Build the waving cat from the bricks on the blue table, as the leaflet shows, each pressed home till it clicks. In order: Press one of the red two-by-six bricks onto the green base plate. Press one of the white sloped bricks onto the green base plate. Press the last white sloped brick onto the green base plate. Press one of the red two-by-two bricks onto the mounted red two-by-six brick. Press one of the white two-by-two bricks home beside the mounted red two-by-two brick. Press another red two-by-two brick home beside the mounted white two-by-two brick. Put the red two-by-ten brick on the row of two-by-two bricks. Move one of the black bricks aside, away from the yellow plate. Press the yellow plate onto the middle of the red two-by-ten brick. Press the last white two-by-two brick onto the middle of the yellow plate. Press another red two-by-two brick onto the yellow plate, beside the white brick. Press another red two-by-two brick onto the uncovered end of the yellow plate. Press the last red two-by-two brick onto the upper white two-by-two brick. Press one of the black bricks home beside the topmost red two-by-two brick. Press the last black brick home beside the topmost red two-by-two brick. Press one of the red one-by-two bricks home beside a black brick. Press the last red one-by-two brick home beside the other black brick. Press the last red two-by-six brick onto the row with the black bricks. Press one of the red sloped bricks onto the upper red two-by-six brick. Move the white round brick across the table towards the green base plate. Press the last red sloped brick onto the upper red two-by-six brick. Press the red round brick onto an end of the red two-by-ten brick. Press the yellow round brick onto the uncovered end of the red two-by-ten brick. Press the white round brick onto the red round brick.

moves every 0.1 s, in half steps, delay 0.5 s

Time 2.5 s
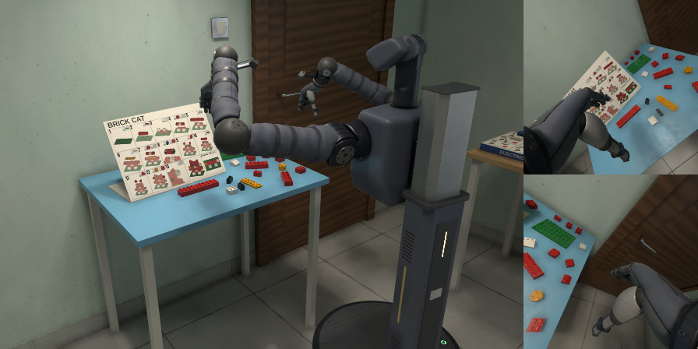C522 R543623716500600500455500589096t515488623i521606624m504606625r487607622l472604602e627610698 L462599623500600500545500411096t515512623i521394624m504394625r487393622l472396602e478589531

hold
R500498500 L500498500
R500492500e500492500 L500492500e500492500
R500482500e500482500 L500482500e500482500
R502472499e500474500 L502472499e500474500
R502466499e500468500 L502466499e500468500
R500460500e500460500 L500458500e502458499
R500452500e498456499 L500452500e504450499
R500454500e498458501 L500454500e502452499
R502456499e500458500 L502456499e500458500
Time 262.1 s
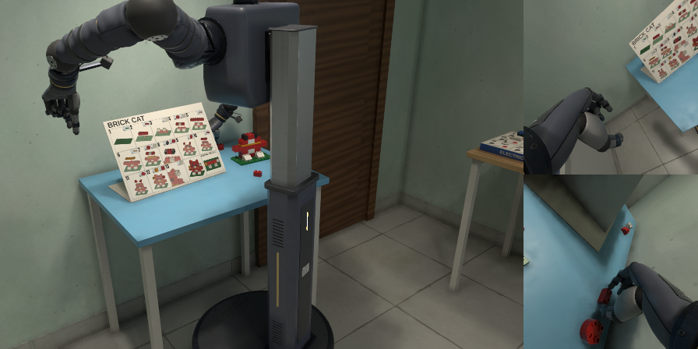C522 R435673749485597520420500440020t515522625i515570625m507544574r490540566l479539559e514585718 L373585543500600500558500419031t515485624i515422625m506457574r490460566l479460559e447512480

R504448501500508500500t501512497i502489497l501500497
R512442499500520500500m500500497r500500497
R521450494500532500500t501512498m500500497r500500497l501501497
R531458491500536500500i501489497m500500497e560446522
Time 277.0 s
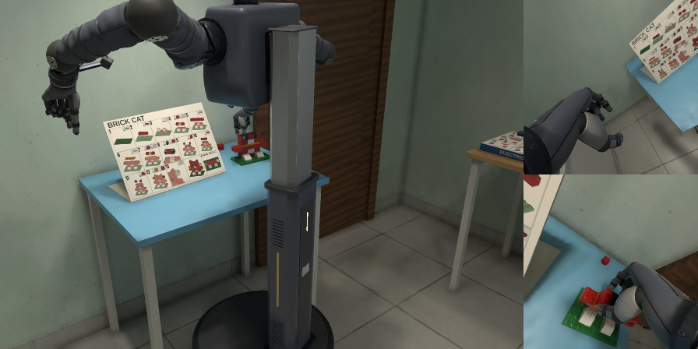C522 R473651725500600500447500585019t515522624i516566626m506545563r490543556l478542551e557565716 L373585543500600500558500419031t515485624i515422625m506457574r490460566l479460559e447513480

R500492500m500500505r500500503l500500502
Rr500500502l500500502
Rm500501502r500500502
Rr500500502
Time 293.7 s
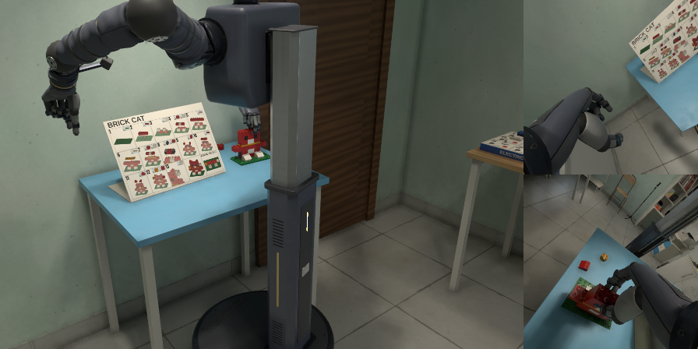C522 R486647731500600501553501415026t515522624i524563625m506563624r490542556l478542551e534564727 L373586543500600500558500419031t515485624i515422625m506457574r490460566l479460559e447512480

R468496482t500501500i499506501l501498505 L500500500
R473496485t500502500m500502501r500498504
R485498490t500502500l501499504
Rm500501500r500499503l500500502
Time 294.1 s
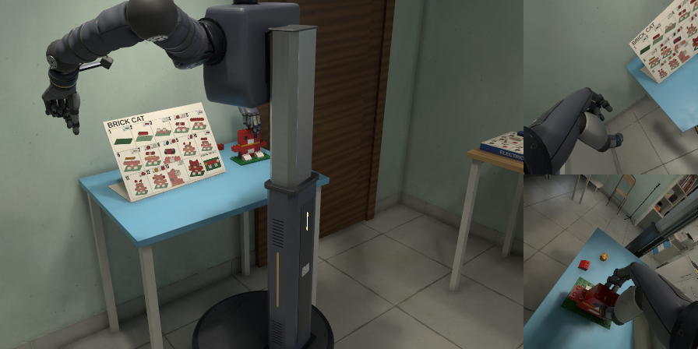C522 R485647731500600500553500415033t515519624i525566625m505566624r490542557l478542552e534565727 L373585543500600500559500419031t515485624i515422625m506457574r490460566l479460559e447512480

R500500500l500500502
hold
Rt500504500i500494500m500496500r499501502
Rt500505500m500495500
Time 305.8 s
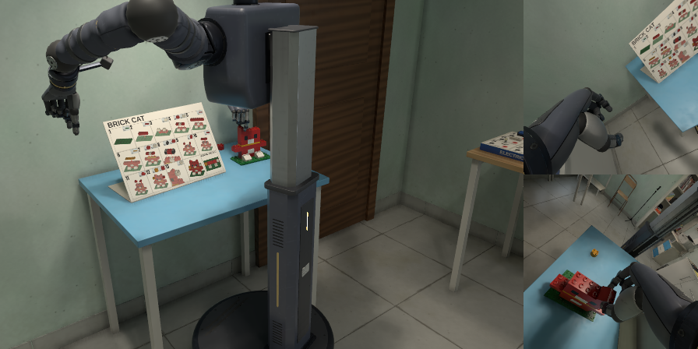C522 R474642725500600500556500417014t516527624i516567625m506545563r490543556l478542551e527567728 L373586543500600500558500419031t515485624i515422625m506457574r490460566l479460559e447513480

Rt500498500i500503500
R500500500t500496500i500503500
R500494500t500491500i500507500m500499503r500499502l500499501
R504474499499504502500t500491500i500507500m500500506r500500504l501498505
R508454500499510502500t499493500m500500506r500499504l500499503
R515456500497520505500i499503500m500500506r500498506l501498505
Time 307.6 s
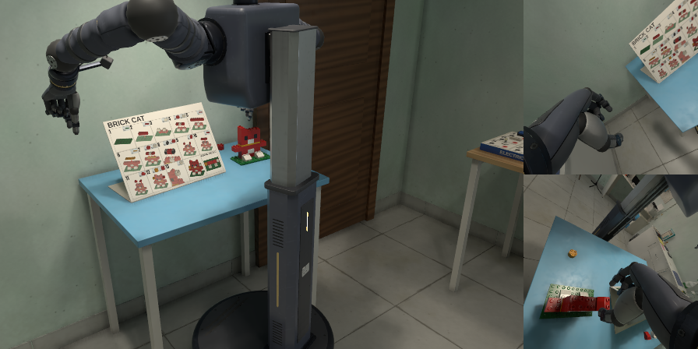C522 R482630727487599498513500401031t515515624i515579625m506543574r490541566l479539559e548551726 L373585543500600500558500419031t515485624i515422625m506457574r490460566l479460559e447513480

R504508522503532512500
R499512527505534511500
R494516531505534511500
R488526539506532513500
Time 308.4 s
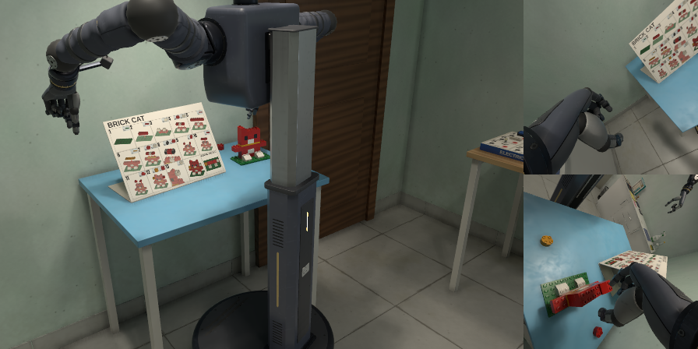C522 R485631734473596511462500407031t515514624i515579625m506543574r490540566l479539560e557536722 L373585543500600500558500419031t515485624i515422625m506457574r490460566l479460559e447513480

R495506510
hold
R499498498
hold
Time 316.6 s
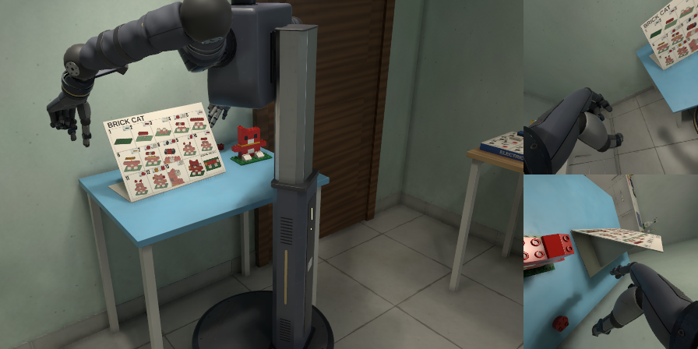C522 R443639739462591517459500409096t515488623i524606624m506606625r490540566l479539560e523543733 L389585515500600500576500435031t515485624i515422625m506457574r490460566l479460559e477513471

R503500503 L499500502
hold
L499500502
hold
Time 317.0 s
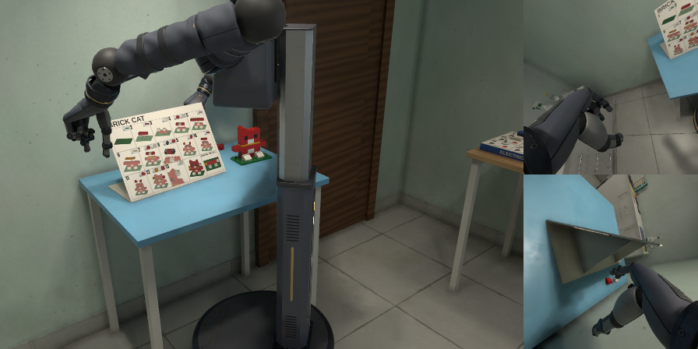C522 R418639727460591510476500403096t515488623i524606624m506606625r490540566l479539560e498543736 L405585497500600500586500450031t515485624i515422625m506457574r490460566l479460559e499513470

hold
hold
hold
hold
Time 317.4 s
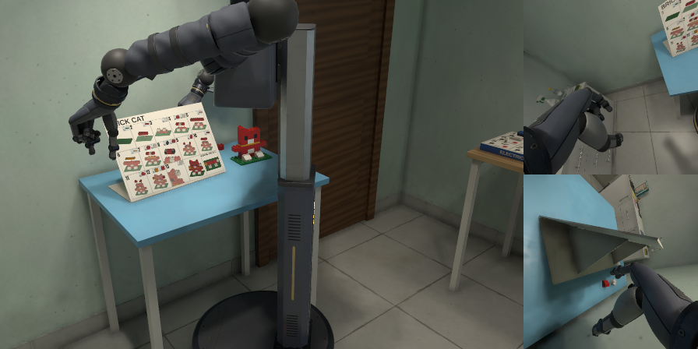C522 R415639725460591509479500402096t515488623i524606624m506606625r490540566l479539560e494543736 L408585495500600500588500452031t515485624i515422625m506457574r490460566l479460559e503513470

hold
hold
hold
hold
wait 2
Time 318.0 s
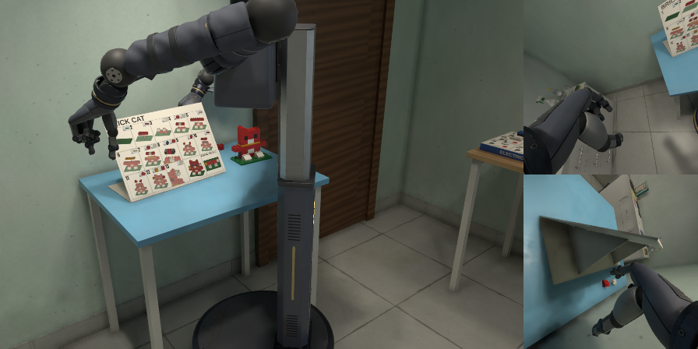C522 R415639725460591509479500402096t515488623i524606624m506606625r490540566l479539560e494543736 L408585495500600500588500452031t515485624i515422625m506457574r490460566l479460559e502513470

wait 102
R483512492502498506500t500512501i500491501m500493500
R464524483503496510500t500517501i500485501m500487500
R448534478504496513500t500516501i500486500m500488500
R441540475502498516500t500514500i500489500m500488500
R438544474502502516500t500512500i500488500m500488500
R438546474504506515500t500506500i500494500m500488500e478570481
R437544474504514513500t500504500i500495500m500495500e483576476
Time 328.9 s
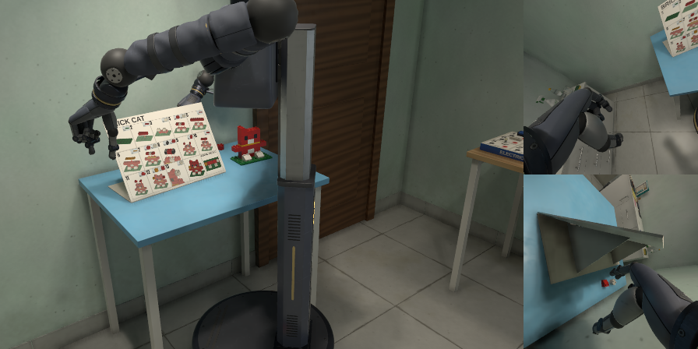C522 R412641724457590509480500402092t515494624i524600625m506603625r490540566l479539560e494544736 L408585495500600500588500452031t515485624i515422625m506457574r490460566l479460559e502513470

R437544476502520508500t500502500i500497500m500495500e478572473
R433538478499520498500i500498500m500499500e457554475
R430532474495520489500t500510499i500495499m500495499r500500498l500500498e436534479
R431530464493516481500t500502500i500498500m500499500r499500500l501500500e423522478
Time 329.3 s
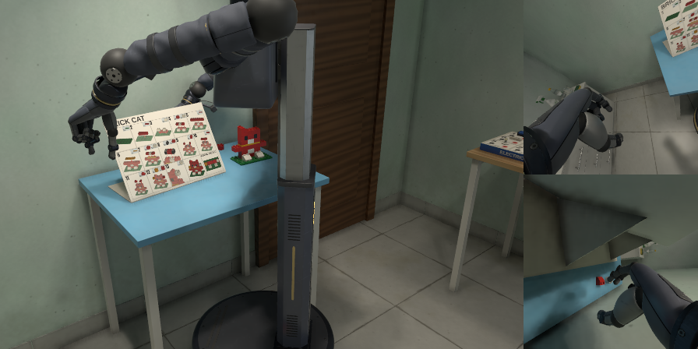C522 R399650719448585511480500402058t515512624i524583625m506586625r490540566l479539560e488556734 L408585495500600500588500452031t515485624i515422625m506457574r490460566l479460559e502513470

R437528454492514479500t500508500i500495500m500495500r500500499l500500499
R443522446491514477500t500495501i500501501m500500501r500500501l500500501
R446516443491516477500i500502500
R448510442490516480500
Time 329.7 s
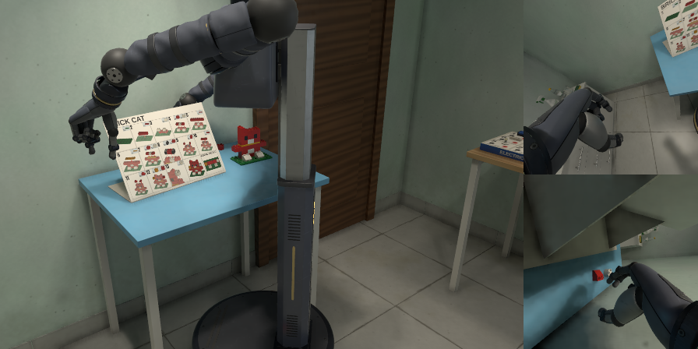C522 R385659714448583518467500406051t515515624i524580625m506581625r490540566l479539560e481571728 L408585495500600500588500452031t515485624i515422625m506457574r490460566l479460559e502513470

R452506443491514482500t500498500m500501500
R464502454491510484500
R477500469493506490500
R489500484
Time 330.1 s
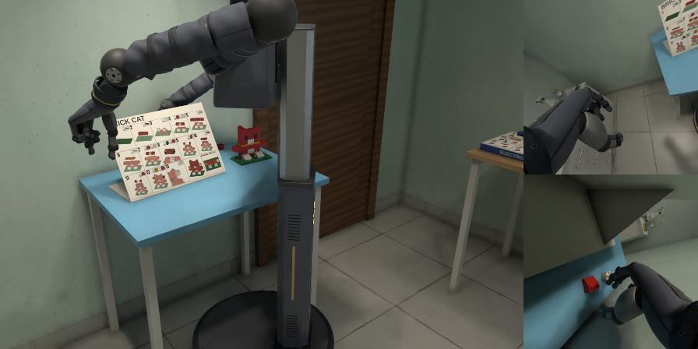C522 R371665704464592517457500410044t515519624i524577626m506578625r490540565l478539559e464576723 L408585495500600500588500452031t515485624i515422625m506457574r490460566l479460559e502513470

hold
R502498499500500500500
hold
hold
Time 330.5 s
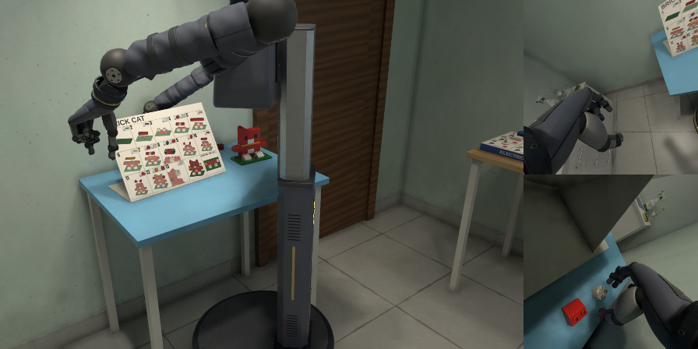C522 R363666693478597514449500414049t515515625i524579625m506579626r490540566l478539560e450577716 L408585495500600500588500452031t515485624i515422625m506457574r490460566l479460559e502513470

Re498494501
Re492486502
Re486482502
Re487478504
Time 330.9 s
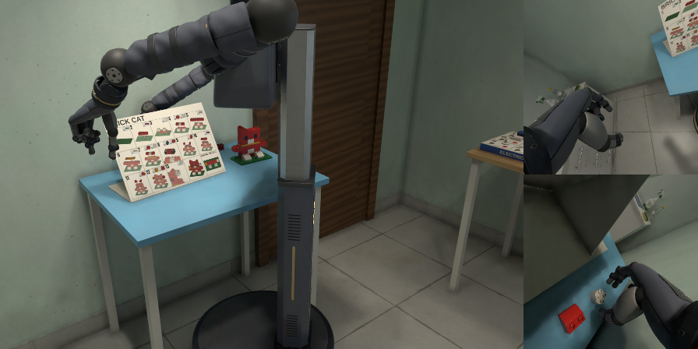C522 R362666691479597513448500414049t515515625i524579625m506579625r490540566l478539560e449577715 L408585495500600500588500452031t515485624i515422625m506457574r490460566l479460559e502513470

Re488480503
R500500500
hold
hold
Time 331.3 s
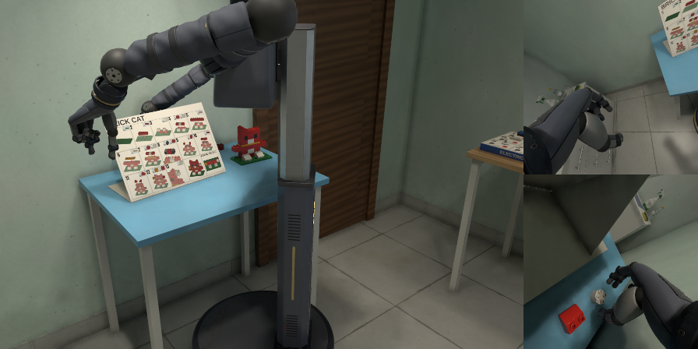C522 R362666691479597513448500414049t515515625i524579625m506579625r490540566l478539560e448576715 L408585495500600500588500452031t515485624i515422625m506457574r490460566l479460559e502513470

R502512499500498500500t500504500i500497500m500496500
R501526498500496500500t500506500i500495500m500495500
R499530498499496498500m500495500e490522480
R498528501t500505500i500495500m500495500e490518480
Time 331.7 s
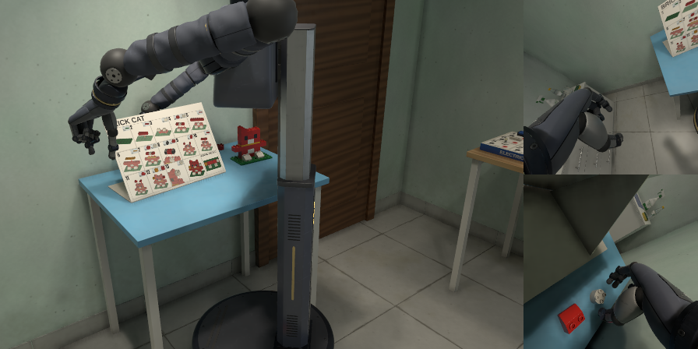C522 R362666691479597513448500414049t515515625i524579625m506579625r490540566l478539560e445572715 L408585495500600500588500452031t515485624i515422625m506457574r490460566l479460559e502513470

R500522500t500504500i500495500m500495500e496514487
R502514499t500505500m500495500e500510492
Rt500505500i500495500m500495500e501504496
R501502502t500505500i500495500m500495500
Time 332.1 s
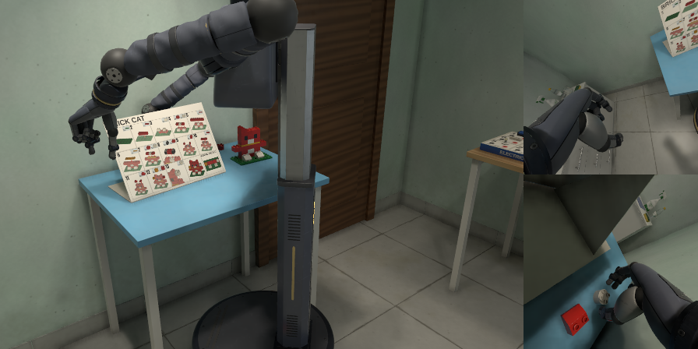C522 R362670691479597512450500413042t515519625i524576625m506575625r490540566l478539560e445575714 L408585495500600500588500452031t515485624i515422625m506457574r490460566l479460559e502513470

Rt500501500m500499500
R500496500i500495500
R503470503t500505499i500499500m500497499
R511448509t501510497i499498499m500495498r500500498l501500498
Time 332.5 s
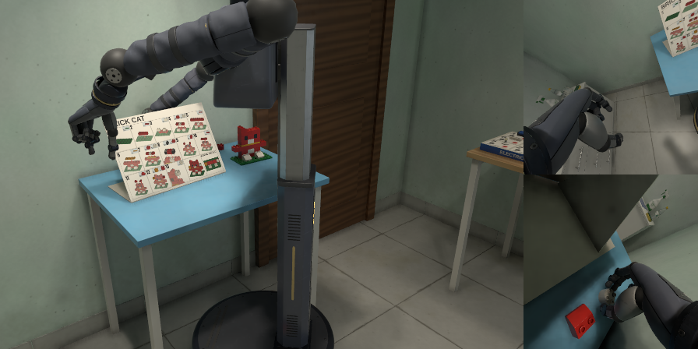C522 R362674691479597512450500413031t515524625i524570625m506569626r490540566l478539560e444578711 L408585495500600500588500452031t515485624i515422625m506457574r490460566l479460559e502513470

R538454524501496502500t501512497r500500497e540458551
R565476540501492504500t500510498i499497499m500495498l501500497e556470551
R576488549501490504500i500496499m500494498r500500497e567480545
R577494551501488504500t500510498i500495499r500500497l501500498e567486537
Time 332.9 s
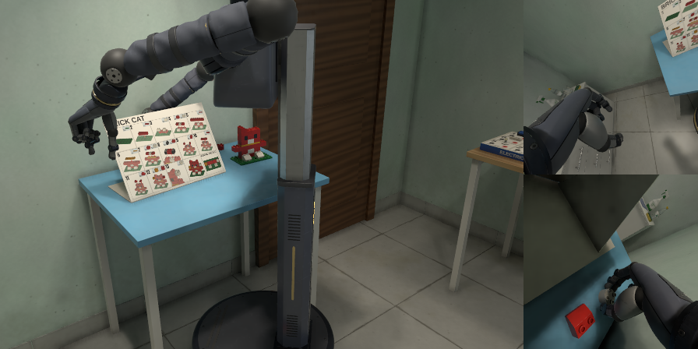C522 R362673691479597512450500413028t515524625i524566626m506568626r490540566l478539560e444578710 L408585495500600500588500452031t515485624i515422625m506457574r490460566l479460559e502513470

R577498551502484506500l500500498e567490531
R577500551502480508500t501511497m500493498r500500497l500500498e568488526
R579502550502478508500t501512497l500500498
R578504548503480510500i499495499r500501497l500501498
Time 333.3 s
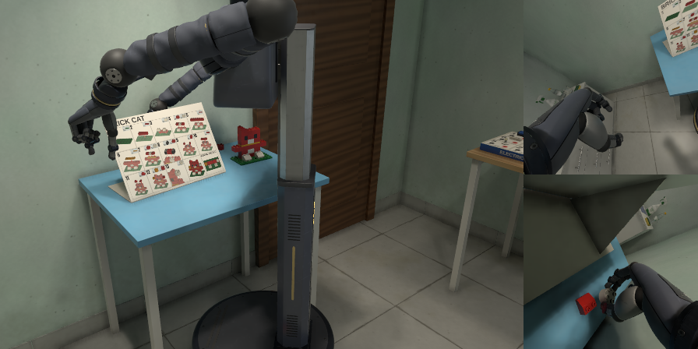C522 R372665697477596513454500411026t515527624i523567625m506568625r490540563l479539557e452570720 L408585495500600500588500452031t515485624i515422625m506457574r490460566l479460559e502513470

R578506548503492512500l500501498
R578508548503506512500
R576508549502510508500e571490509
R576508549502510501500r500501499l500501499e566494504
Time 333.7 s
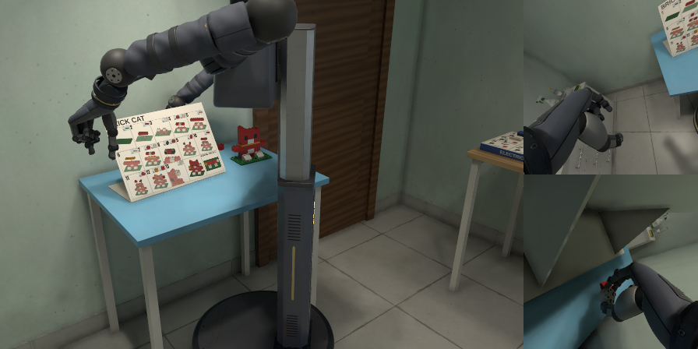C522 R389664708471595511465500406025t515527624i524566625m507568625r490540560l479540555e467567728 L408585495500600500588500452031t515485624i515422625m506457574r490460566l479460559e502513470

R576508549499506496500e554492501
R574508549498504492500e543496498
R575508551497504488500r499501499l500501499e537496498
R574506549494506485500e530498498
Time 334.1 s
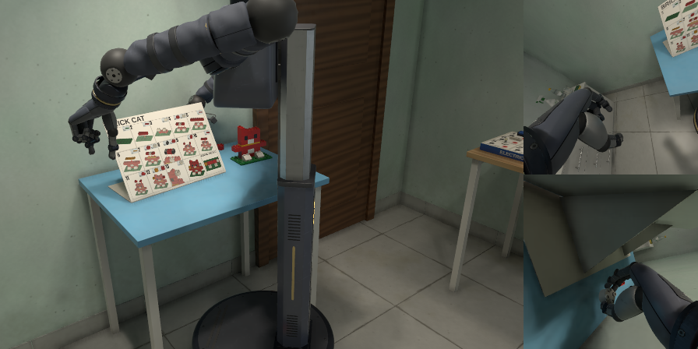C522 R406665719463592512468500405025t515527624i524566625m507568626r490541558l479540552e481564731 L408585495500600500588500452031t515485624i515422625m506457574r490460566l479460559e502513470

R564506542494506485500e524504497
R551506533494504485500e515508496
R530504518e506506498
R510500507499500496500e502502499
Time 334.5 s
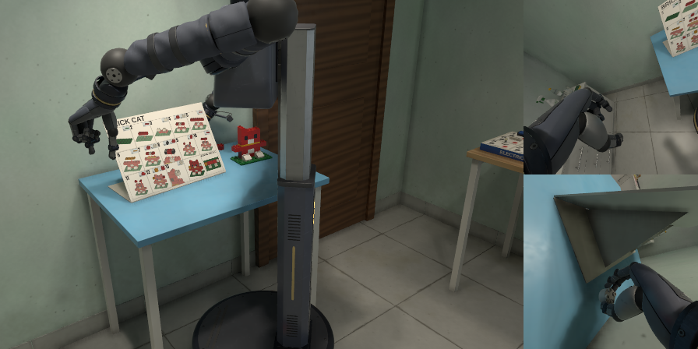C522 R422667730466593513464500407025t515527624i524566625m507568626r490541557l478541552e493563732 L408585495500600500588500452031t515485624i515422625m506457574r490460566l479460559e502513470

hold
hold
R500512500
R501522502
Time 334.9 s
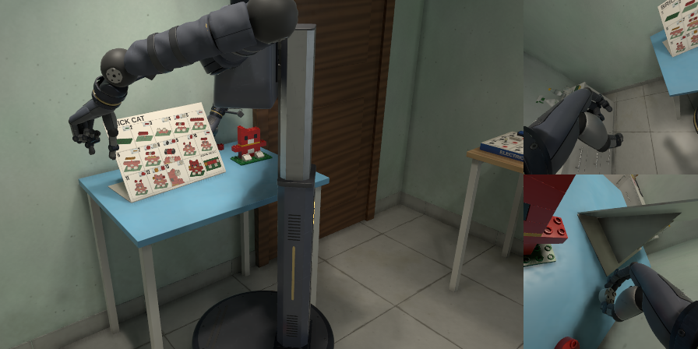C522 R435668738476597510461499408025t515527624i524566625m507568626r490542556l478542551e499563731 L408585495500600500588500452031t515485624i515422625m506457574r490460566l479460559e502513470

R500524500
R500518500502500499500
R500512500
R500508500
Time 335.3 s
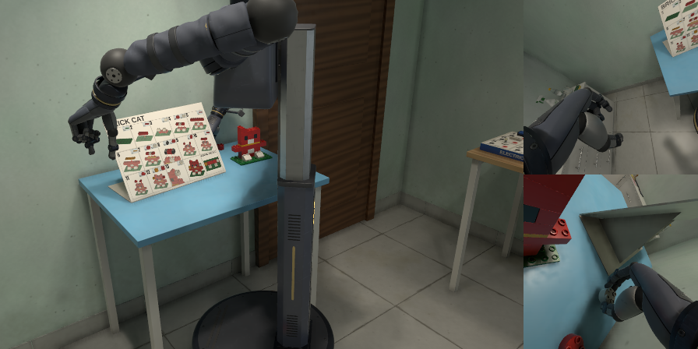C522 R436668739477597509461500408025t515527624i524566625m507568626r490542556l478542551e499564731 L408585495500600500588500452031t515485624i515422625m506457574r490460566l479460559e502513470

hold
hold
hold
Rt500506499i500497499m500496499
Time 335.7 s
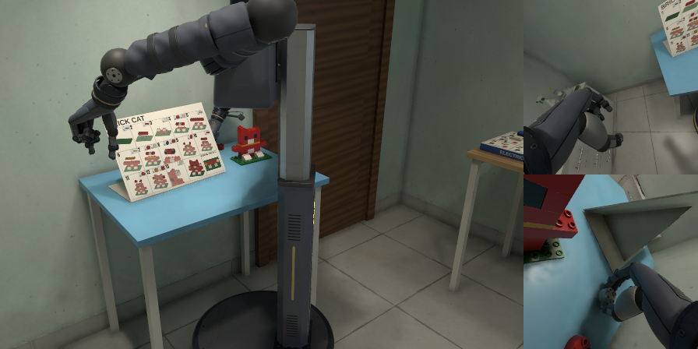C522 R436673739477597510461500408025t515527624i524566625m507568626r490542556l478542551e498568729 L408585495500600500588500452031t515485624i515422625m506457574r490460566l479460559e502513470

Rt500501500i500499500m500499500
Rt500498500i500502500m500502500
Rt500498500i500503500m500503500
Rt500497500i500504500m500504500
Rt500493500i500508500m500507500r500499502l500499501
Rt500491500i500510500m500508500r501497503l501498504
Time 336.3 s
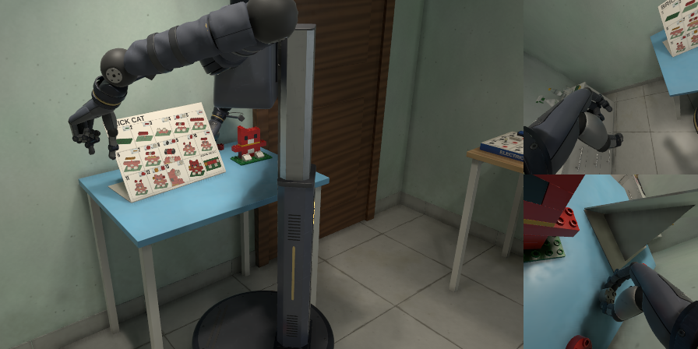C522 R436674739477597510461500408025t515527624i524566625m507568626r490542556l478542551e498569729 L408585495500600500588500452031t515485624i515422625m506457574r490460566l479460559e502513470

Rr500499506l500499503
Rl501498505
Rr500500503l500500503
Rr500500502l500500503
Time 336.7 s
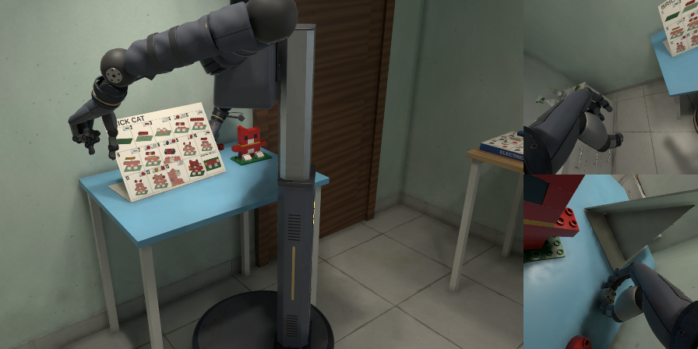C522 R436674739477597510461500408031t515524625i524569625m507571626r490542556l478542551e498569729 L408585495500600500588500452031t515485624i515422625m506457574r490460566l479460559e502513470

Rr500500502l500500502
Rr500500502
Rr500500502
Rr500500502l501500501
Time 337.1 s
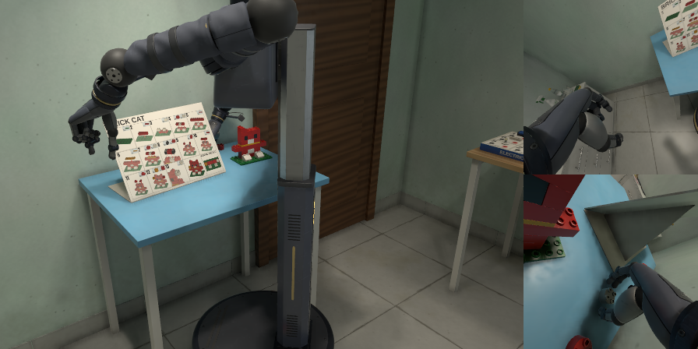C522 R436674739477597510461500408048t515516625i524579625m507579626r490541562l478540556e498569729 L408585495500600500588500452031t515485624i515422625m506457574r490460566l479460559e502513470

R502498499
R502490499l501499501
R500476500
R498464501e513474509
R500462500e513468509
R502470499
